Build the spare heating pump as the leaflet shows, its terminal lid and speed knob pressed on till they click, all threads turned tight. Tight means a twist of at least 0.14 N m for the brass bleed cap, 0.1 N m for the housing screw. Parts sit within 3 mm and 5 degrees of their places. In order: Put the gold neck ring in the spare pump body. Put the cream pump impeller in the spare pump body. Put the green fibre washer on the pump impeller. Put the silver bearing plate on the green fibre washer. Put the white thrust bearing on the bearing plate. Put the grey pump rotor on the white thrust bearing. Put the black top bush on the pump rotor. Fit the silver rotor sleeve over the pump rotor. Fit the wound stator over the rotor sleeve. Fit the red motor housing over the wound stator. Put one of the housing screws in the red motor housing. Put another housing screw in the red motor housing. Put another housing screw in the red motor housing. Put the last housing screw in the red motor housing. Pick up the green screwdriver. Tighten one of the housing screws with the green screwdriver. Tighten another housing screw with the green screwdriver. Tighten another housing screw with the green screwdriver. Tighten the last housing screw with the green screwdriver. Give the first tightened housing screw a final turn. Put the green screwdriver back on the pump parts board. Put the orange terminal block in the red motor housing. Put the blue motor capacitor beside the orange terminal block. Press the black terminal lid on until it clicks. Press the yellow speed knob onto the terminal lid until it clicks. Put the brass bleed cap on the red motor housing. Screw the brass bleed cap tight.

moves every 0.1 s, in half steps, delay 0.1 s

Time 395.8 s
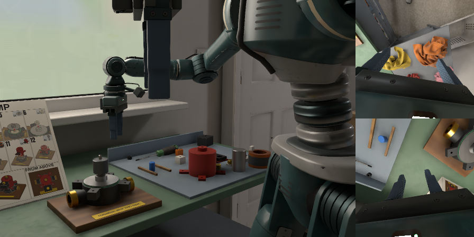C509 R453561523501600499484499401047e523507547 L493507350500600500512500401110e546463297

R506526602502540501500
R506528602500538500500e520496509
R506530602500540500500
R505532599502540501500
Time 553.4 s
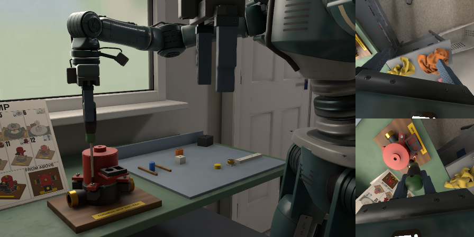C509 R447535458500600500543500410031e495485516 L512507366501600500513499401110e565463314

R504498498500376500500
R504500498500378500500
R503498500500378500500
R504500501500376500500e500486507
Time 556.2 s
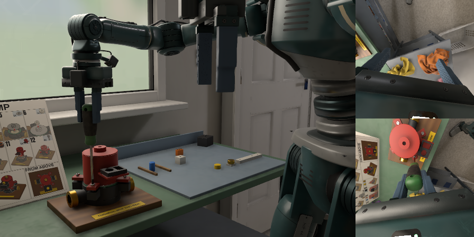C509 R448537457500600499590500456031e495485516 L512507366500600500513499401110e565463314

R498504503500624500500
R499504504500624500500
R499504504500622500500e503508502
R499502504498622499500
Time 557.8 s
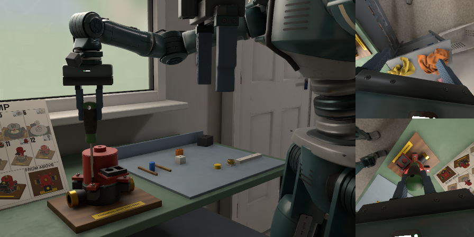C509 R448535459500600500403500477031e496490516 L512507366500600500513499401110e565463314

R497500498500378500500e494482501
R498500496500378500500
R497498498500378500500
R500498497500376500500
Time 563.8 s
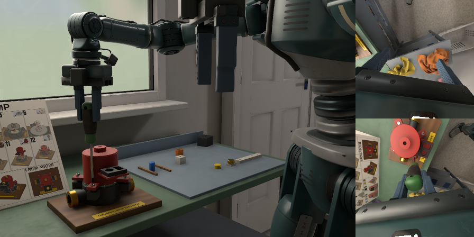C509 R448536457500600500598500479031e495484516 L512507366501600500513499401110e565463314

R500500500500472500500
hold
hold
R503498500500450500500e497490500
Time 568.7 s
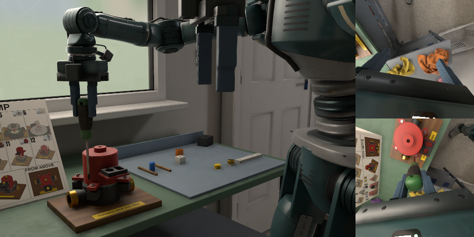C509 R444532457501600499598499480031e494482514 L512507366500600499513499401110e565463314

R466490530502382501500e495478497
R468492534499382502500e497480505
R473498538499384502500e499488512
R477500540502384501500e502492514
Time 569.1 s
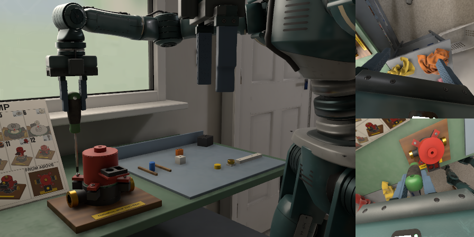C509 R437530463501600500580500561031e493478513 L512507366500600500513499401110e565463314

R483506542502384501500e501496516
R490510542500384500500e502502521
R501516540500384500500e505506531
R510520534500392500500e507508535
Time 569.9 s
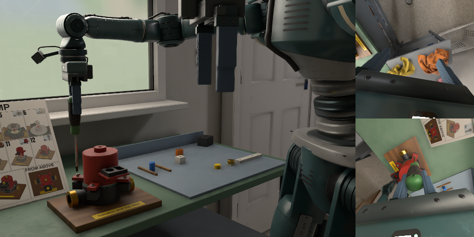C509 R435534476500600500457500590031e495478521 L512507366501600500513499401110e565463314

R500500500
R503502500
R503506500
R502510501
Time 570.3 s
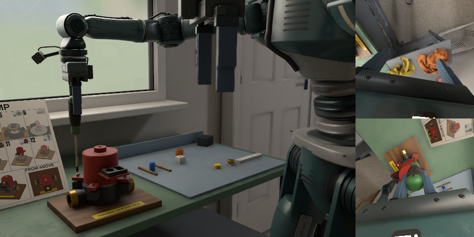C509 R435534476500600500457500590031e495478522 L512507366501600500513499401110e565463314

R500514500500508500500
R501510498500548500500
R501506496500594500500
R501506496500618500500
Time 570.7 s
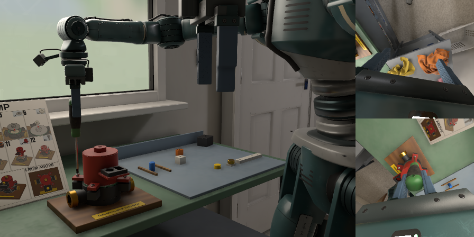C509 R435536476500600500479500598031e495479522 L512507366500600500513499401110e565463314

R498506496500622500500e499504494
R497506498500622500500
R495506497498624499500
R495504497500624500500e499502492
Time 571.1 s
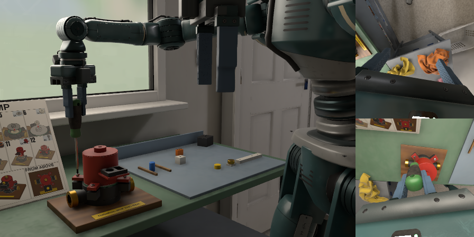C509 R435536475500600500562500578031e495481520 L512507366500600500513499401110e565463314

R497504498500622500500
R496504499500622500500
R494504501498622499500
R496504502500622500500
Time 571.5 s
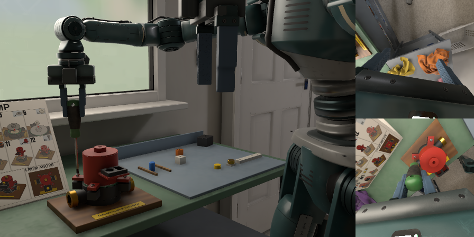C509 R434536475500600500600500501031e495481519 L512507366500600500513499401110e565463314

R496504502500624500500e500502497
R497504505500624500500
R497504505498622499500
R499504504500622500500
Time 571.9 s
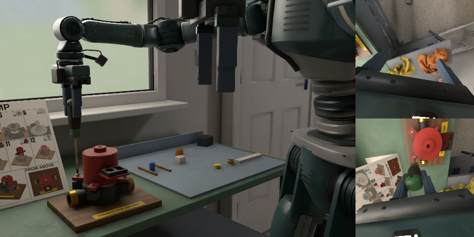C509 R433536475501600500564500423031e495482518 L512507366500600500513499401110e565463314

R499504504500622500500
R501504506500624500500e500506503
R501504506500622500500
R502504504500622500500
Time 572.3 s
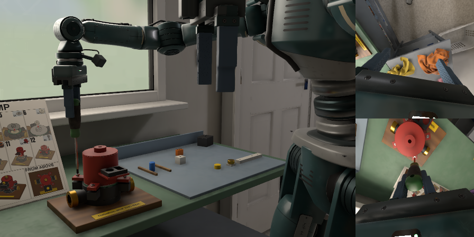C509 R433536476500600500480500402031e495484518 L512507366500600500513499401110e565463314

R505504503500622500500
R505504503500622500500e503506507
R505504503500622500500
R504504501498622499500
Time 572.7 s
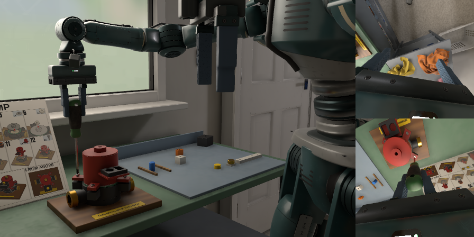C509 R434536477500600500412500453031e496486519 L512507366500600500513499401110e565463314

R506502499500622500500
R506496499500622500500
R504490498500606500500e502502501
R500490500500524500500
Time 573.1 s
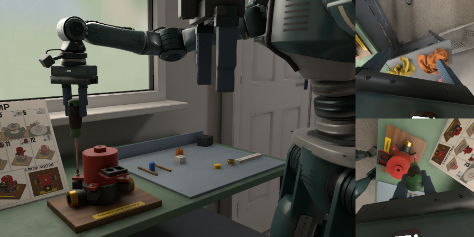C509 R435536477500600500408500538031e496488519 L512507366501600500513499401110e565463314

R498494503500432500500
R496500502500386500500
R494500501500378500500
R496500499500378500500e496486499
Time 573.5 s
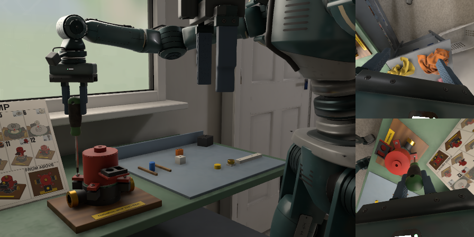C509 R434535477500600500400500494031e496487520 L512507366500600499513499401110e565463314

R496498499500376500500
R496498499500376500500
R497500498500376500500
R496500495500378500500
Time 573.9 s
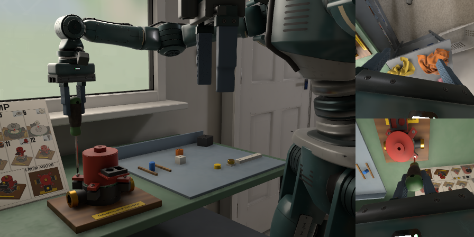C509 R433535477501600500443500418031e495485519 L512507366501600499513499401110e565463314

R498498496500378500500e495488494
R499498494500378500500
R501500496502376501500
R502502494502376501500
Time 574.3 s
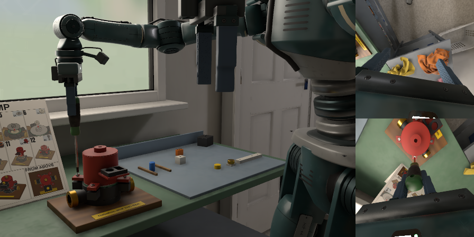C509 R433535476501600500528499404031e495483518 L512507366500600500513499401110e565463314

R502500494500378500500e497486500
R503498495500376500500
R503498500500376500500
R506500499500376500500
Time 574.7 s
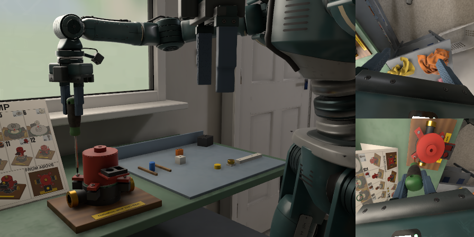C509 R433535475500600500593500463031e495481518 L512507366501600500513499401110e565463314

R506500499500378500500
R506500499500378500500
R504500501500378500500e499494504
R503500502502376501500
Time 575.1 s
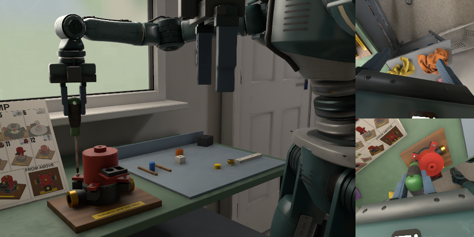C509 R434535475501600500587499549031e495481519 L512507366500600500513499401110e565463314

R502500504502378501500
R504506505500378500500
R502510504500392500500e503496510
R502508501500476500500
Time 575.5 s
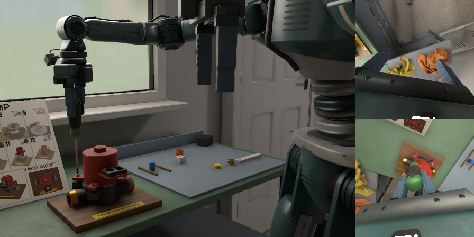C509 R435536476500600500517500599031e495480521 L512507366500600500513499401110e565463314

R498504499500568500500
R498504496500612500500
R495504497500622500500
R495504497500624500500e499502492
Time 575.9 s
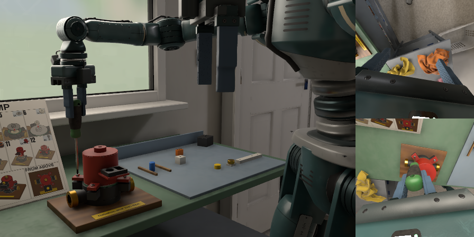C509 R435536475500600500558500582031e495481521 L512507366500600500513499401110e565463314

R496504499500626500500
R496504499500626500500
R494504501500626500500
R496504502500624500500e497504493
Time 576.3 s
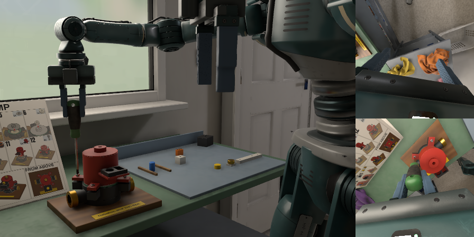C509 R434536475500600500600500505031e495482519 L512507366500600500513499401110e565463314

R495504504500624500500
R497504505500624500500
R497504505500624500500
R498504506500622500500e502506501
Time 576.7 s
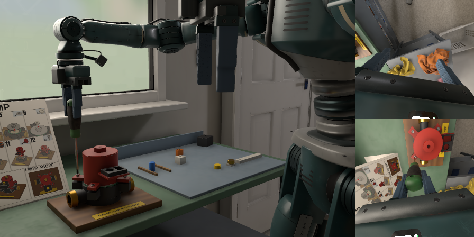C509 R433536475500600500566500425031e495483518 L512507366500600500513499401110e565463314

R499504504500624500500
R501504506500624500500
R502504504500624500500e502508504
R504504505500624500500
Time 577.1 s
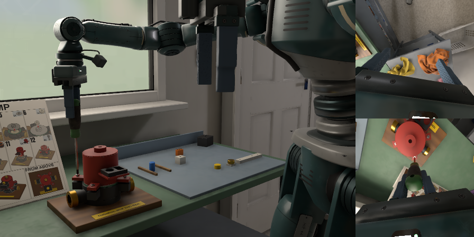C509 R433536476500600500482500402031e495484518 L512507366500600500513499401110e565463314

R504504505500624500500
R505504503498624499500e502510504
R503504502498624499500
R504504501500622500500
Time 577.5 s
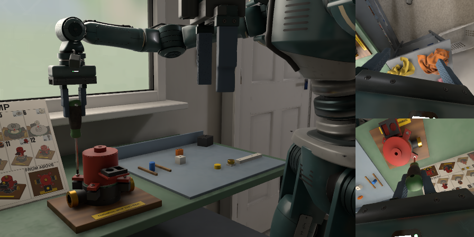C509 R434536477500600500412500452031e496486519 L512507366500600500513499401110e565463314

R506504499500624500500e503510502
R506504499500624500500
R504504498500616500500
R501504498500572500500
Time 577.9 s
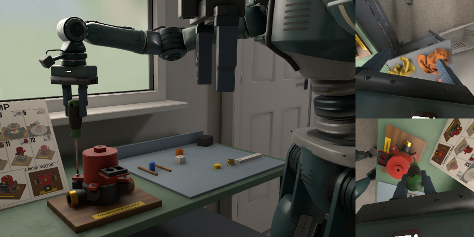C509 R435536477500600500408500539031e496488519 L512507366500600500513499401110e565463314

R500504500500528500500
hold
hold
R499492502500450500500
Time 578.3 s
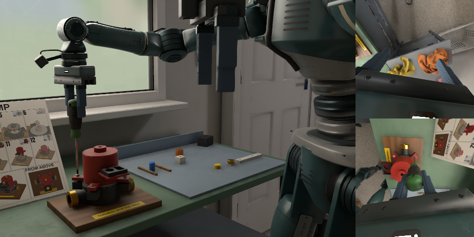C509 R435536477500600500419500558031e496489519 L512507366500600500513499401110e565463314

R498484503500400500500
R496488502500378500500e495480504
R494500501500376500500e496482502
R494502501500376500500
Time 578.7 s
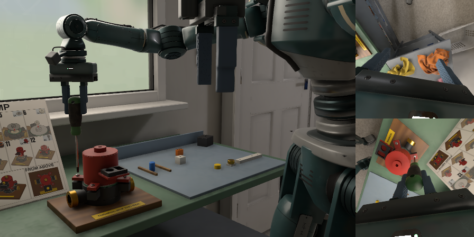C509 R434535477500600500400500494031e496487520 L512507366501600499513499401110e565463314

R496500499500376500500
R495500497500378500500
R496500495500378500500
R498500496500376500500e497486498
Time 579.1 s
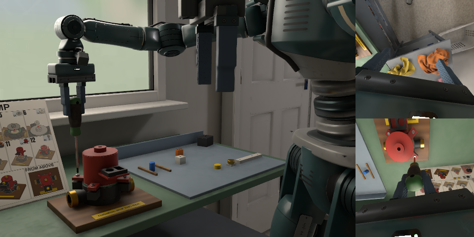C509 R433535477501600500442500418031e495485519 L512507366500600499513499401110e565463314

R498500496500376500500
R498498496500378500500
R501500496500378500500
R502500494500378500500
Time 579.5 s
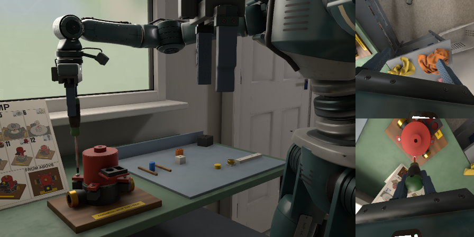C509 R433535476501600500528500404031e495483518 L512507366500600500513499401110e565463314

R503500495500376500500e499490502
R503498495500376500500
R504498498502376501500
R504500498500376500500
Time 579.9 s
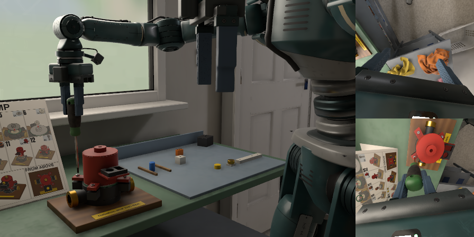C509 R433535475501600500593499462031e495481518 L512507366501600500513499401110e565463314

R504500501500376500500
R504500501500378500500e501492508
R504500501500378500500
R503498502500378500500
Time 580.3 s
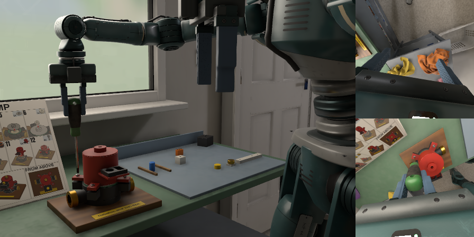C509 R434535475501600500587499549031e495481519 L512507366501600500513499401110e565463314

R505500503500378500500
R504506505500376500500
R502512504500394500500e503500507
R500510500500476500500e502496504
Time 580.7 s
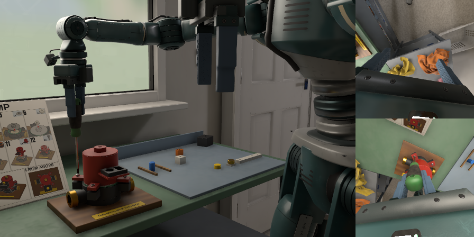C509 R435536476501600500517500599031e495480521 L512507366501600500513499401110e565463314

R500506497500566500500
R498506496500614500500
R495506497500624500500
R494504498500626500500
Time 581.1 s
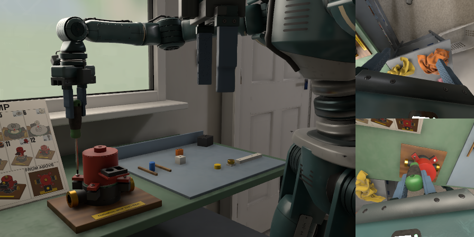C509 R435536475500600500558500581031e495481521 L512507366500600500513499401110e565463314

R496504499500624500500e501502496
R496504499500626500500
R494504501500626500500
R496504502500626500500
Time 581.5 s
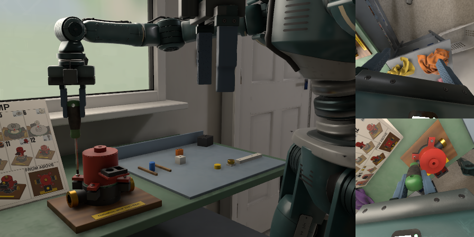C509 R434536475500600500600500506031e495481519 L512507366500600499513499401110e565463314

R495504504500626500500
R497504505500624500500e500502497
R497504505500624500500
R499504504500624500500
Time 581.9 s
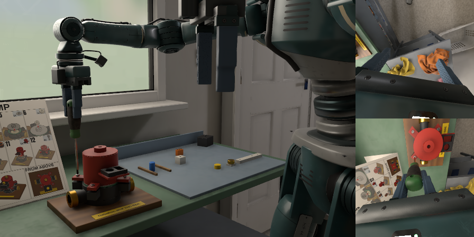C509 R433536475500600500566500425031e495483518 L512507366500600500513499401110e565463314

R499504504500624500500
R501504506500624500500e502506504
R501504506498624499500
R502504504498626499500
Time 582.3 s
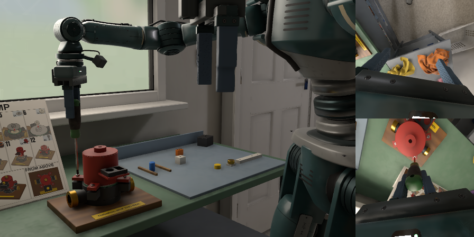C509 R433537476500600500483500401031e495484518 L512507366500600500513499401110e565463314

R505504503500626500500
R506504502500624500500e503508507
R504504501498624499500
R504504501498624499500
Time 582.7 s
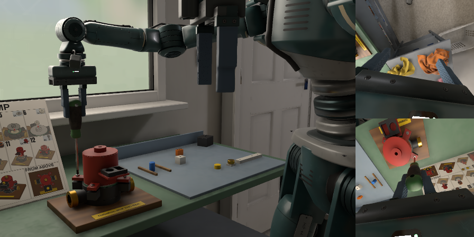C509 R434537477500600500412500452031e496486519 L512507366501600500513499401110e565463314

R506502499500626500500
R504496498500624500500
R504490498500608500500e502502501
R500490500500522500500
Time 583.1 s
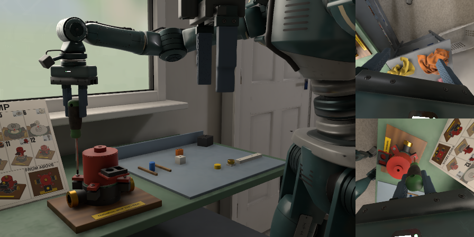C509 R435536477501600500408500539031e496488519 L512507366501600500513499401110e565463314

R498496503500432500500
R496498502500388500500
R494498501500380500500
R496500499500378500500
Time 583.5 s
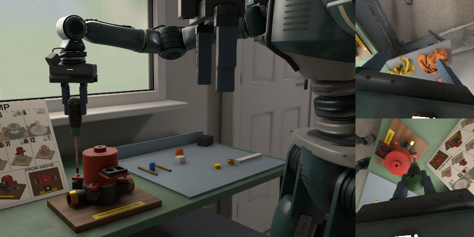C509 R434535477500600500400500494031e496487519 L512507366501600499513499401110e565463314

R496500499500376500500e497486500
R497500498500376500500
R497498498500378500500
R498500496500378500500
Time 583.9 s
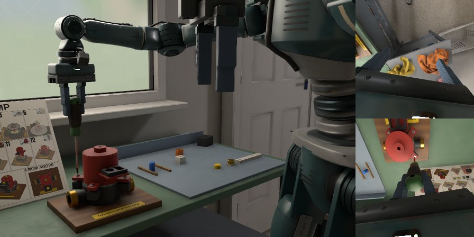C509 R433535477500600500443500418031e495485519 L512507366500600499513499401110e565463314

R496498495500378500500
R499500494500376500500e495484497
R501500496500376500500
R501500496502378501500
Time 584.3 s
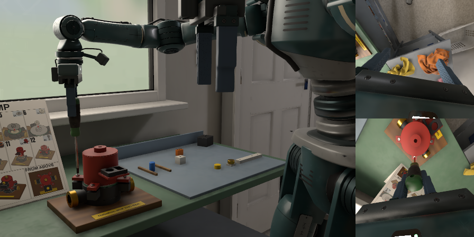C509 R433535476501600500529499404031e495483518 L512507366501600500513499401110e565463314

R502498497502378501500
R503498495500378500500
R504500498500378500500
R504500498500378500500e499492504
